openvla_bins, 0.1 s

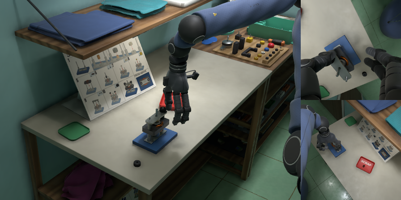R 87 47 1448, -4 86 51, 34 49 -80, 74, tips 0 -50 177, 15 47 178, -15 46 178. Base. Camera 904, 3 -86 -50

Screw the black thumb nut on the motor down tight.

124 129 126 128 128 128 114 128 128 128 128 128 128 128 128 128 128 128 128
